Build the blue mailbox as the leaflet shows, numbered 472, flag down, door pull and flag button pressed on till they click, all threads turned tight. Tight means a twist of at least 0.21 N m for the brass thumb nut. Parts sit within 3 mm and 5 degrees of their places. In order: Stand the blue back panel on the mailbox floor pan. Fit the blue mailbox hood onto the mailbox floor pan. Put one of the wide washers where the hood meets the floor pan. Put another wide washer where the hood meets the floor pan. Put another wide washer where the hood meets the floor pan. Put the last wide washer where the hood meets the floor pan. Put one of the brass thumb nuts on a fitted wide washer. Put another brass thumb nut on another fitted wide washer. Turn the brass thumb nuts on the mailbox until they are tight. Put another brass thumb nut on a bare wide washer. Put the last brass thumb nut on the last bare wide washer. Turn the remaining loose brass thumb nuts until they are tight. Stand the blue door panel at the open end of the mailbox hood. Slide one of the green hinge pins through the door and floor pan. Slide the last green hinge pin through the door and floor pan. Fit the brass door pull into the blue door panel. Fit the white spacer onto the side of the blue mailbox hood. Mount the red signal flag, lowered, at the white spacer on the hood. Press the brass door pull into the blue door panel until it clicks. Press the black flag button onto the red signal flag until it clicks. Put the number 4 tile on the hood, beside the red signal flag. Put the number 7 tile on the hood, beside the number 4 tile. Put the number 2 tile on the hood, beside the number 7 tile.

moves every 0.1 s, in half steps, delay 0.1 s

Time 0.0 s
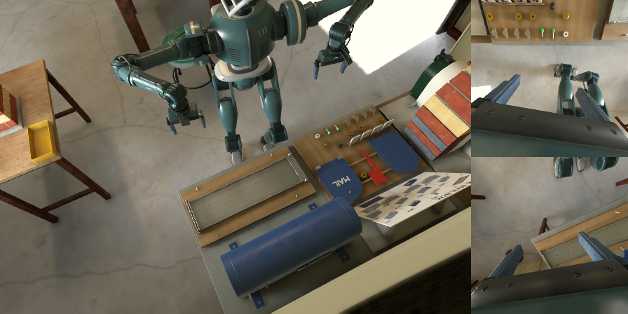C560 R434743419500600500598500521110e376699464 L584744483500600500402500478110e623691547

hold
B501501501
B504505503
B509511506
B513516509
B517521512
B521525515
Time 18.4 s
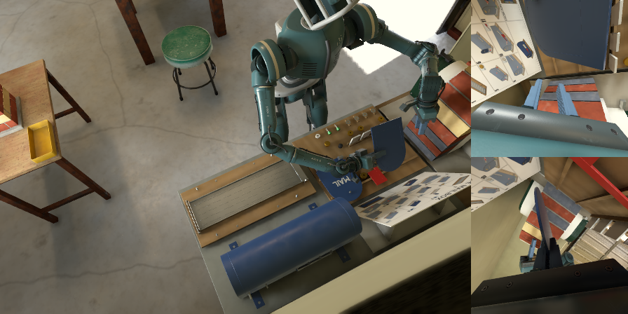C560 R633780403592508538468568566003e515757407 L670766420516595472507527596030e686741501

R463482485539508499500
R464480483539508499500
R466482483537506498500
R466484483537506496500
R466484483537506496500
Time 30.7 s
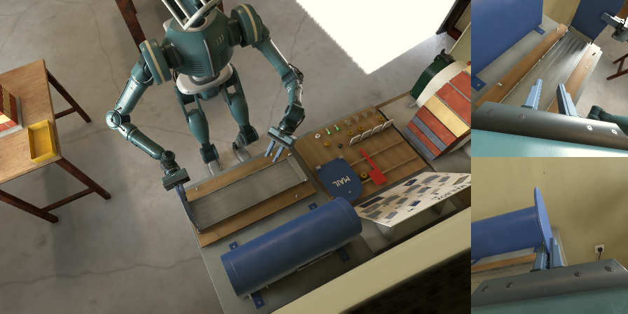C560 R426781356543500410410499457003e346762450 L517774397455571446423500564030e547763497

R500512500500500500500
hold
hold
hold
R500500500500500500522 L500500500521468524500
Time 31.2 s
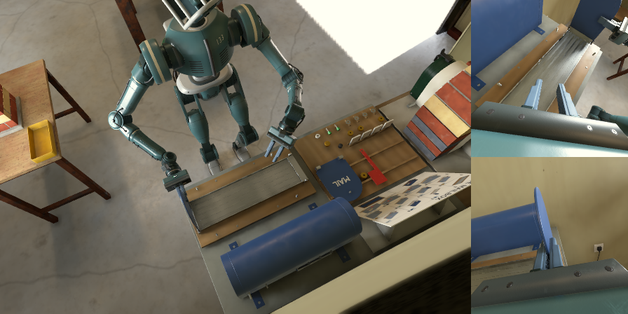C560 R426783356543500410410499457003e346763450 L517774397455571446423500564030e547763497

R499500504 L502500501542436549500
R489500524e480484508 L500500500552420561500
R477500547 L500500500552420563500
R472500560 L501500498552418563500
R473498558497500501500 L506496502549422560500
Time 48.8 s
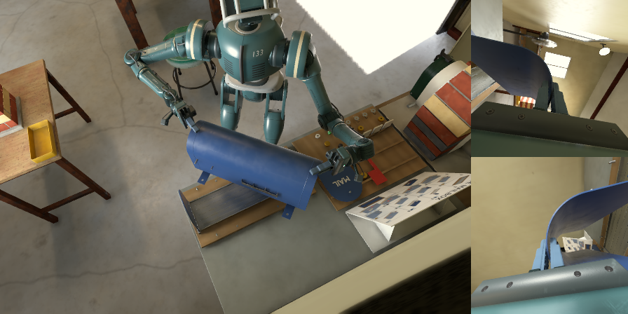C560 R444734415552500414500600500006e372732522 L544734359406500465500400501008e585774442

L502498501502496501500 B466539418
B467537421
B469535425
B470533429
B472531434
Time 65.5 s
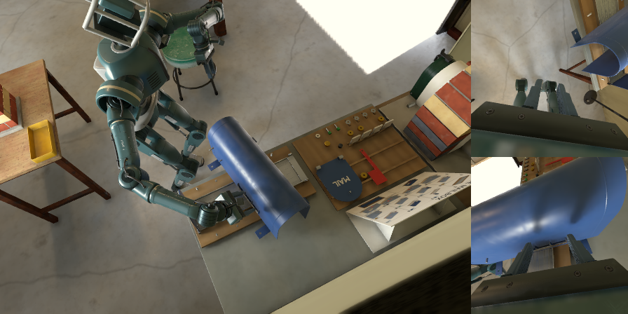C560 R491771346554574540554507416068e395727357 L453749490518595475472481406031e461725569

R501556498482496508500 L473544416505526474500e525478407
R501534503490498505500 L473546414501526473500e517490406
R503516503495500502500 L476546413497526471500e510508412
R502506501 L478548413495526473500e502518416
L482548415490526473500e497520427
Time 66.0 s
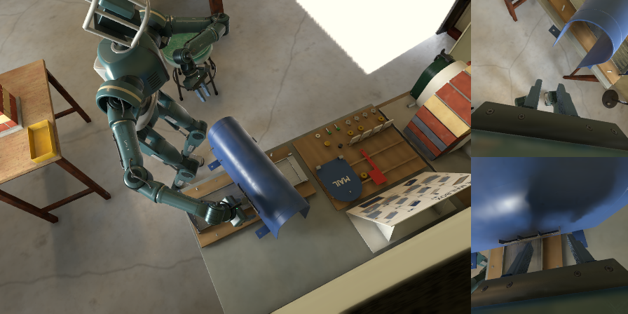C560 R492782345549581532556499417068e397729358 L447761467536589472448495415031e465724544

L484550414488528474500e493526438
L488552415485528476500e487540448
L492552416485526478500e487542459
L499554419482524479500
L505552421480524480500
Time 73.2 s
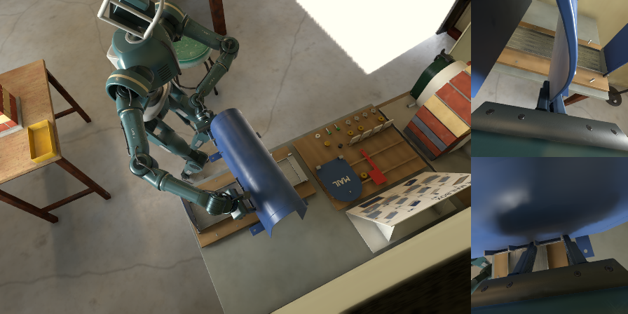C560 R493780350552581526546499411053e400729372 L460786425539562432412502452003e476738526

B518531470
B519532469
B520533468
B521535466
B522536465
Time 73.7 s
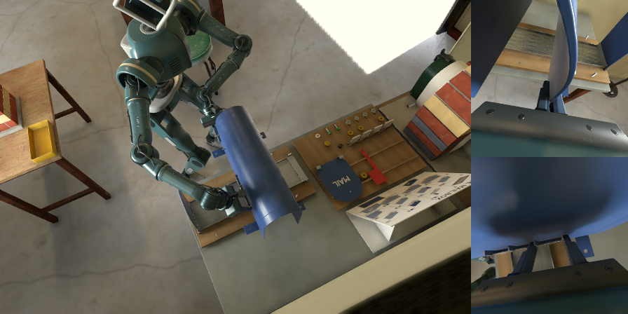C560 R490780352555581520536499407053e399729384 L465786430531562428407502462003e492738528

B522537464
B523538463
B524539462
B524539461
B524540460
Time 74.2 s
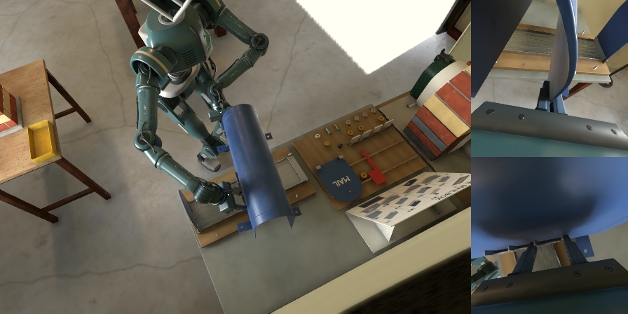C560 R485780354557581513523499403053e400729398 L471786435521562425403502475003e511738529

B525540460
B525541460
B525540461
B524541461
B524540461
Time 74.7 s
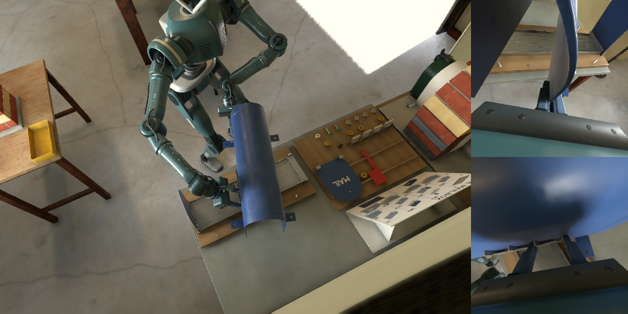C560 R481780357558581504507499400053e404729416 L480786439508562422400502491003e536738525

B524540461
B525539461
B524539462
B523538463
B522537464
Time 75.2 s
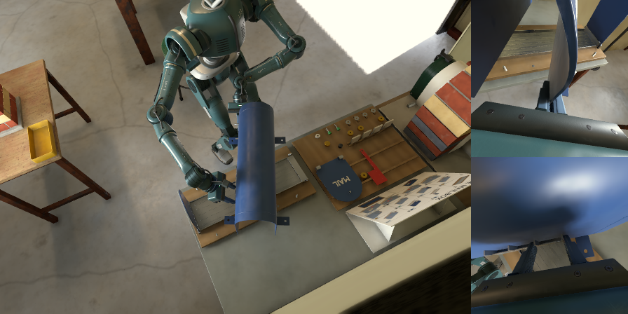C560 R477780360558581495493499400053e409729430 L488786442497562422400502505003e556738519

B521535465
B521534466
B520533467
B519532469
B518530471
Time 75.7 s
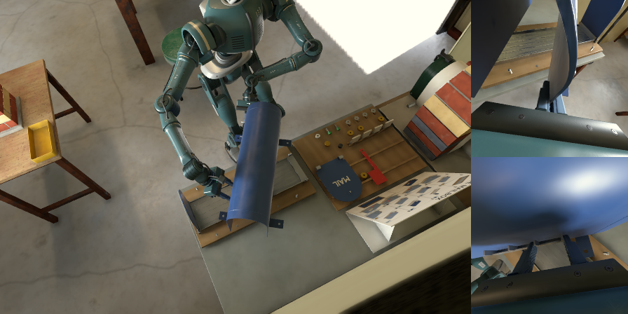C560 R474780364557581488481499402053e415729441 L495786443487562423402502518003e572738512

B517528472
B516527474
B515525476
B513523478
B512520480
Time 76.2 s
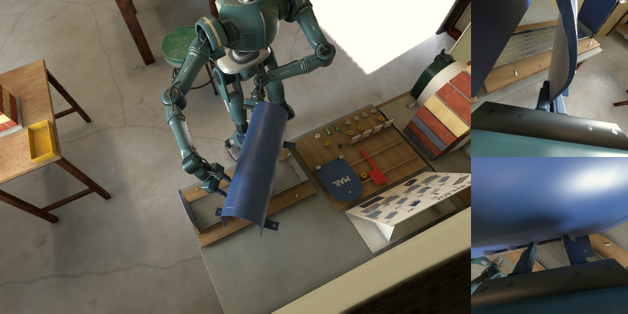C560 R473780367556581483471499404053e421729449 L501786444480562424404502527003e584738504

B511518482
B509516484
B508514487
B507512489
B505509491
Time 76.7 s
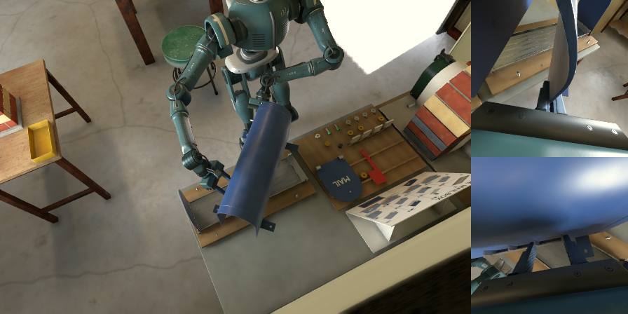C560 R471780369554581479466499406053e425729453 L504786444476562426406502533003e590738500

B503507494
B502504496
hold
hold
hold
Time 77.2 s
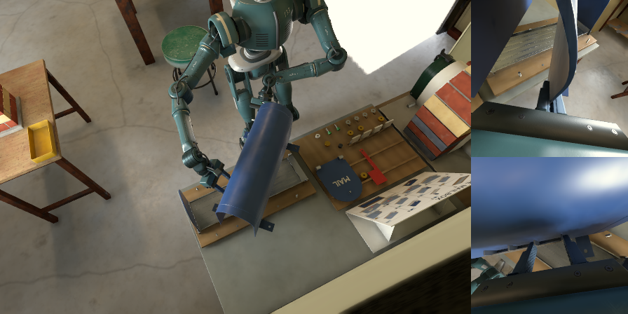C560 R471780369554581478464499407053e426729454 L505786444474562426406502535003e592738499

hold
hold
hold
R492496512498512499500 L522496497500512500500
R483496524498524499500 L544496495500524500500
R481494529499528497500 L555496490499528497500
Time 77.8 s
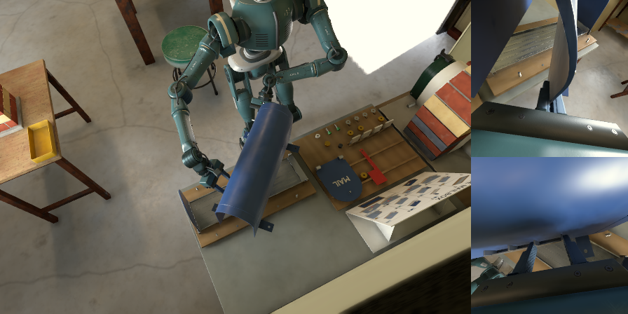C560 R470780371552582475458499409053e420728458 L508786443468563429408500540003e599735501

R483492530499526497500 L551496488496526494500
R485494531499526497500 L550498484496526494500e550456516
R487494531498526499500 L552498480494528494500e540448512
R491492531500526500500 L552498478493528495500e529442508
R491494531500526500500 L549498475492526493500e513432500
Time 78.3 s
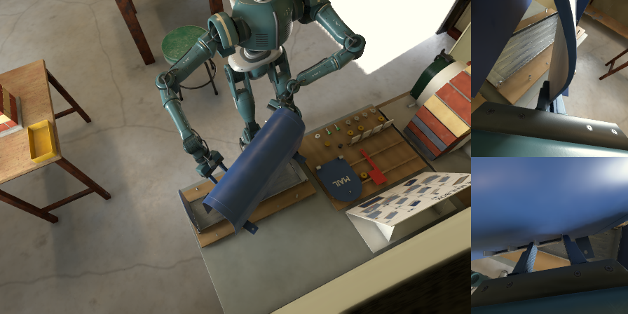C560 R466780378544581461436499423053e409723467 L522786439450563440422498563003e612722505

R491494531501526498500 L546498472492526493500
R489496532501526498500 L541498468492526493500
R489496526501524498500 L538498460492524493500
R484498520503524499500 L529500455491524495500
R478502509503522499500 L515502446491522495500e437492473
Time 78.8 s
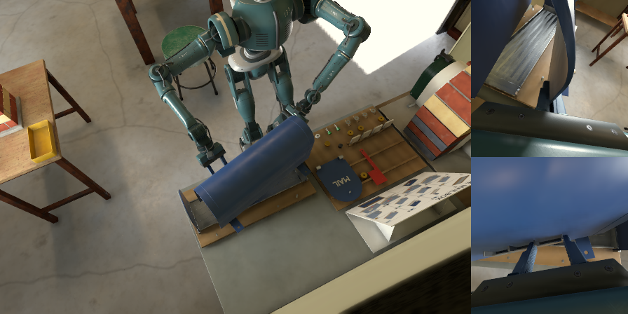C560 R463780385534580451419499442053e404720473 L533785430437562454440499580003e599700499

R470504500503520499500 L502506441491518495500e451526476
R466506494501516498500 L494508440491516497500e463550478
R469504493500514500500 L490510443491514497500e468558482
R478500496500508500500 L495506462491508497500e484544490
R492496499500502500500 L499502480
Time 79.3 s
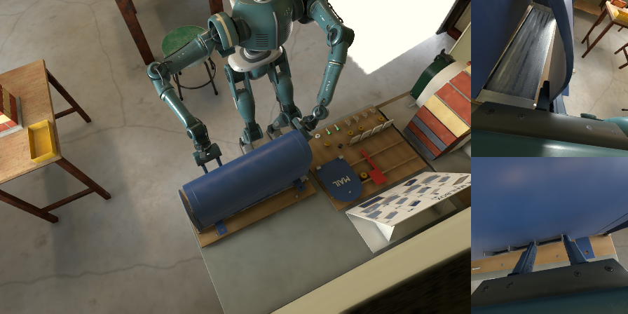C560 R456783384525581446410500457053e403720475 L533787417430563466456499590004e587709494

hold
Le512506502
R501496504
L503498497492500497500e515508501
hold
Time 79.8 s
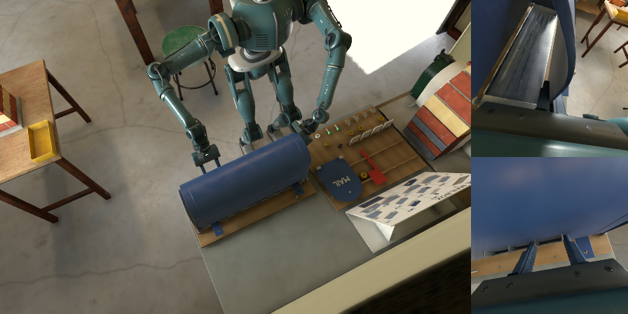C560 R455783384525580446409500458053e403720475 L533787416430563466456500590003e588711494

hold
hold
hold
R494500500498500499500 L497506490489500496500
R488506498494500500500e499500504 L495516483486502497500e502538501
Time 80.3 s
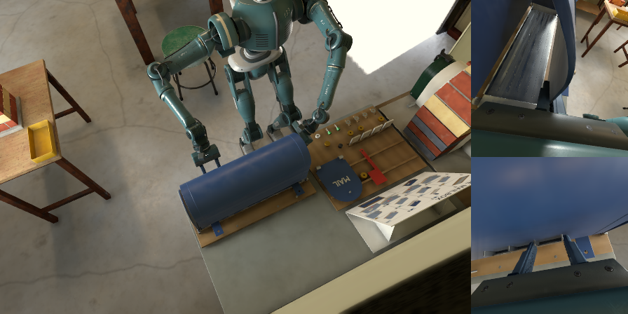C560 R455784384525580445409500458053e403720475 L533788415430562465457501590003e588712494

R488510498e498498499 L492518487e503540499
R492508499 L494514492e504526501
R496506501498498499500 L498510495
R499508502 L501512498
R499512502 L501514498
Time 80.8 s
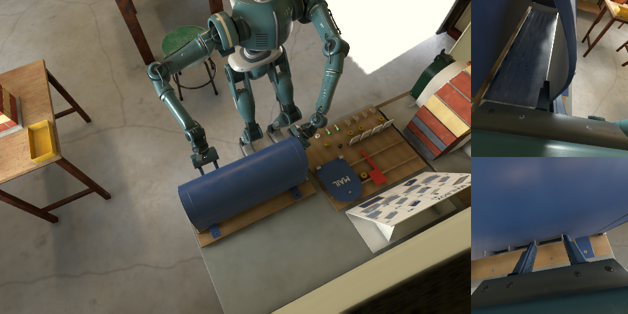C560 R453787383524579443409499459053e403720474 L531793413430562465457503590003e587719494

R499512502 L501516498
R499510504 Le511522504
R499510504 L501518498
hold
hold
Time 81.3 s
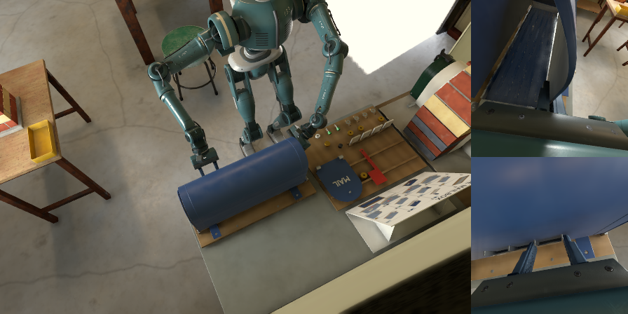C560 R453788383525578443409499459053e403720474 L531793413430562465457503590003e587721494

R499496504499498502500 L501504498488498498500
R501482504496498501500 L502490501486498497500
R504470506 L506478502486498497500e536486506
R510462508e495498507 L511466504e535488508
R510470508e497496501 L512472502
R506484506e498492499 L508484501
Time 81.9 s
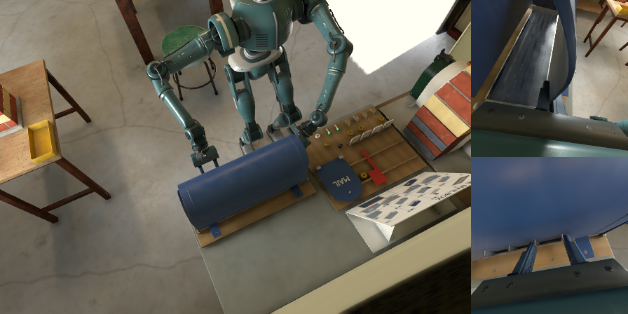C560 R454783383526577441409498458053e402719476 L532789414431561462457506590003e594718496

R501492504
hold
hold
R501494503
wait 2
R497502503504498501500 L498504499496500499500
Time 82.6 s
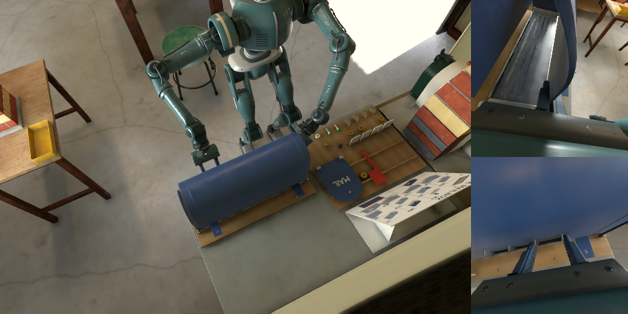C560 R455783384525577441409499459053e402719476 L533788414431562463457506590003e594717496

R493508502508498503500 L494512500500498500500
R492512499 L492516497
R494510500 L495514496
R495508502 L497512497492500497500
R497508503 L499510497
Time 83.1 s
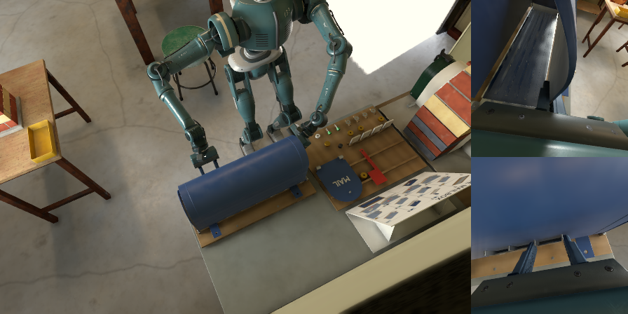C560 R453786383525579444409499458053e403720475 L531792414430562464457503590003e591721495

R499510502 L501512498
R501512503 L503516499e508526503
R499506502 L500510500e509522503
Le504508501
R499494504
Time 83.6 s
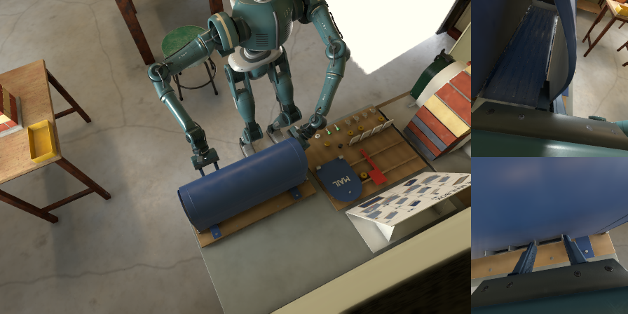C560 R453789383525579444409499458053e403721474 L531795414430562464457503590003e591725496

R501496504 L503498499
hold
R501494503501500503500
R499500502503500503500 L501504498498500499500
R499508504507500505500 L500512500499500502500
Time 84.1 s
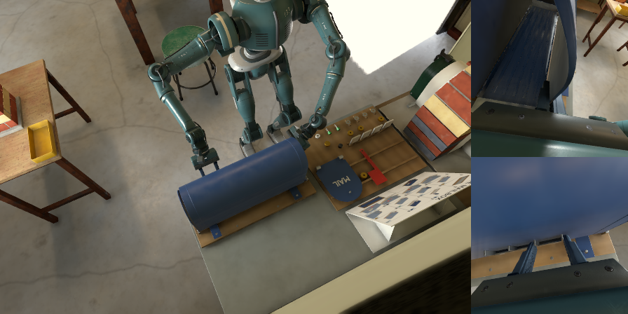C560 R453790383524580445409499458053e404721474 L531796414430562465457502590003e591726496

R499512504 L499514502500500500500
R498510506 L500510500
R498504506 L500504500500500500500
R498502506 L499504502
L499500502502500501500
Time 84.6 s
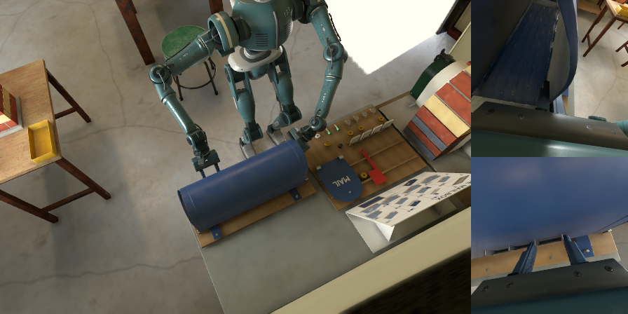C560 R453793383523581447409499458053e404722473 L531798413429562465457501590003e589729496

hold
hold
R499502504499500502513 L499502502505502504527
hold
hold
R499502502502500501500
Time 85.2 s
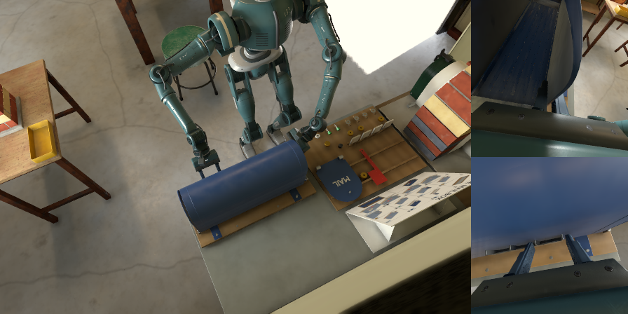C560 R453793383523581446409498458065e404722473 L531799414429562467457500590014e588730496

hold
hold
R499498502 L502498501
R495480513 L513488507
R496462528502500501500 L526476511
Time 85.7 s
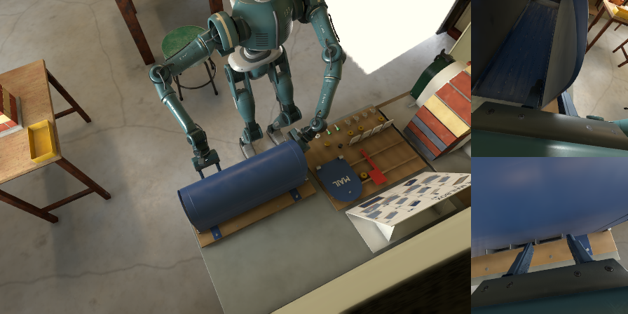C560 R453793384523582447409498458066e404722473 L531799414428561467458498591030e588730496

R527460544509500503500 L533470514
R566470553518498509500 L533472514
R589482560522498510500 L534474512500500500500
R592486558520498509470 L532474518499498502500
R584488556517498506500 L517478540498490506500
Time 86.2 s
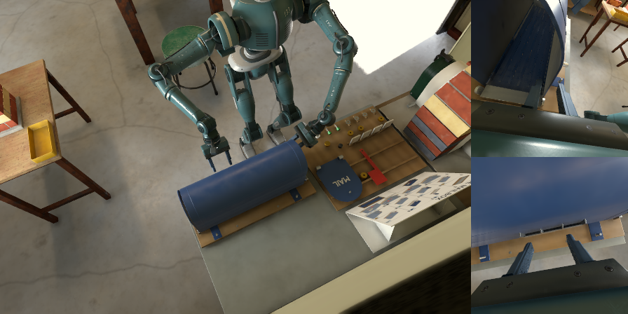C560 R468784398518589459410498457063e405721471 L541791418428561466457499590030e601721499

R581488552513498505500 L505482563496480511500
R583492553511500504500e532514465 L491492578495472513500
R589492555511500504500e541512457 L483504583496468516506
R592492558509498503500e547520457 L480516586496466516500
R592494558508498503500e556524456 L485520584499464515500
